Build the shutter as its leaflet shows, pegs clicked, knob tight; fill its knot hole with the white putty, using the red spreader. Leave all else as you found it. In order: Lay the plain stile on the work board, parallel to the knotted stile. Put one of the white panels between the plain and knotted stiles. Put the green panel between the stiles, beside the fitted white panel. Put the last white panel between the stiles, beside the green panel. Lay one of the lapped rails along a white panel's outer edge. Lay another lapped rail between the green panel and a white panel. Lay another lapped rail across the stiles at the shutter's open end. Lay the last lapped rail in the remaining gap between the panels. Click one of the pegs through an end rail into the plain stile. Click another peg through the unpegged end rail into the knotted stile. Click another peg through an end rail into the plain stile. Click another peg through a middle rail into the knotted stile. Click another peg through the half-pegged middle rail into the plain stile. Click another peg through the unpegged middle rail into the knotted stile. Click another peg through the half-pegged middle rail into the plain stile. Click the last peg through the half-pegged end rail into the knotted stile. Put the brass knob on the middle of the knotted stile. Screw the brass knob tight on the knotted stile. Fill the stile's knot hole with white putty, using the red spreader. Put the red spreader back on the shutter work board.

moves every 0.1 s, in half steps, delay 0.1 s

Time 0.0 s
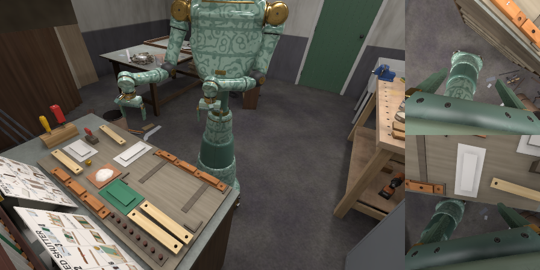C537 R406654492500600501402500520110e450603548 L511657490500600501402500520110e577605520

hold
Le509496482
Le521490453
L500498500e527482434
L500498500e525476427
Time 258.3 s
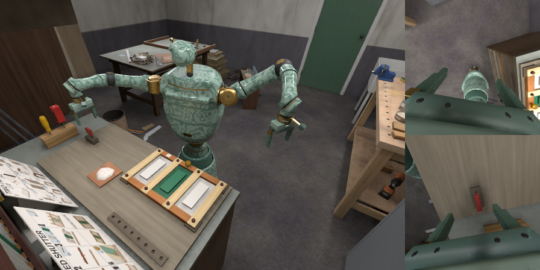C537 R333665502502600499444500417104e350628569 L593655441499600500410499457110e606586511

R520486529
R512500517
hold
hold
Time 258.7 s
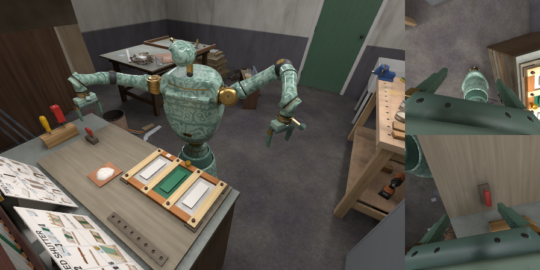C537 R337661507502600500445501417110e351628574 L593655441499600500410499457110e606586511

hold
hold
hold
hold
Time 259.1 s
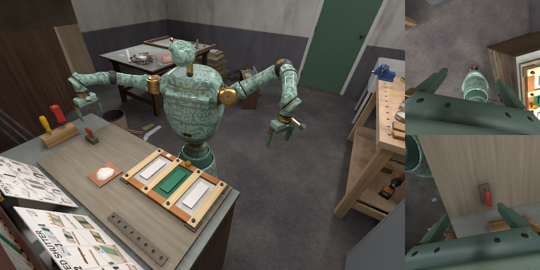C537 R337662507503600500445502417110e351628574 L593655441499600500410499457110e606586511

hold
hold
hold
hold
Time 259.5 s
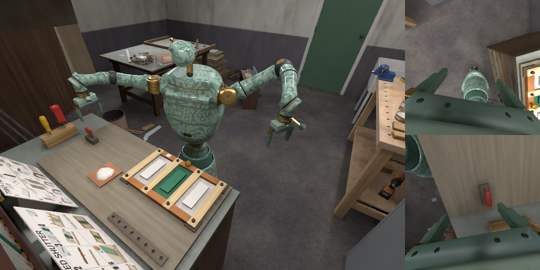C537 R337662507503600500445502417110e351628574 L593655441499600500410499457110e606586511

done
